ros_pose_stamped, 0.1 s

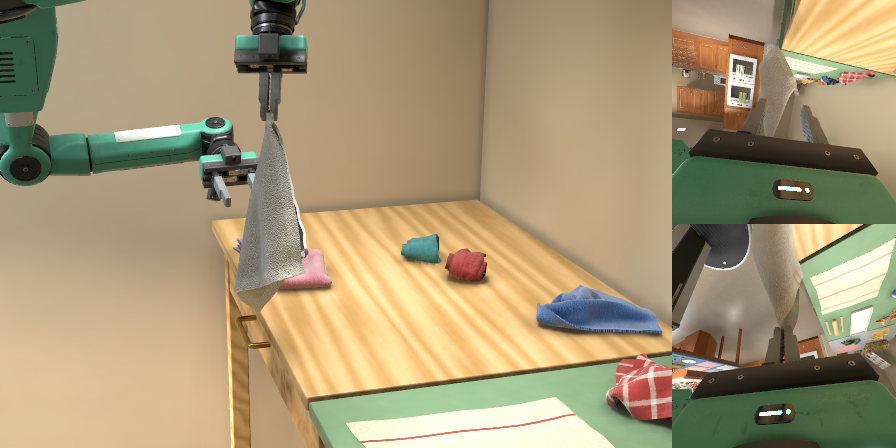R 457 -42 555, -16 -48 -86, 95 -32 0, 3. L 457 215 347, 8 -94 -33, 100 9 0, 51. Base. Camera 152 -1532 846, 25 92 -30, 96 -27 0
right_pose: {position: {x: 0.4573, y: -0.0421, z: 0.5550}, orientation: {x: 0.783, y: 0.563, z: -0.214, w: 0.156}}
right_gripper: {position: 0.0030}
left_pose: {position: {x: 0.4571, y: 0.2154, z: 0.3465}, orientation: {x: 0.552, y: 0.601, z: -0.389, w: 0.426}}
left_gripper: {position: 0.0505}
base: {forward: 0.0000, left: 0.0000, turn_left: 0.000}

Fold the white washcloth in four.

right_pose: {position: {x: 0.4587, y: -0.0417, z: 0.5553}, orientation: {x: 0.736, y: 0.623, z: -0.202, w: 0.172}}
right_gripper: {position: 0.0045}
left_pose: {position: {x: 0.4570, y: 0.2155, z: 0.3465}, orientation: {x: 0.552, y: 0.602, z: -0.389, w: 0.426}}
base: {forward: 0.0000, left: -0.0001, turn_left: 0.000}
